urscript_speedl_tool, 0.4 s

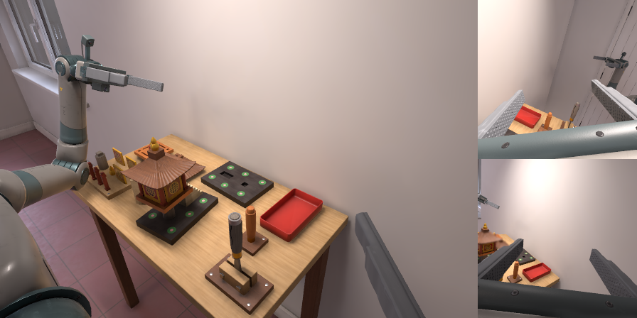R 181 208 207, 2 7 100, 100 -10 -2, 128. L -261 243 774, 90 7 -44, -37 -41 -83, 128. Camera 660, -2 53 85, 100 4 0

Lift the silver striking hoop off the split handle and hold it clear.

speedl(in_tool([-0.016, 0.007, 0.030, -0.02, -0.05, 0.01]), a=5) # right
rq_move(18) # right
speedl(in_tool([0.001, 0.012, 0.012, 0.08, -0.08, -0.02]), a=5) # left
rq_move(20) # left
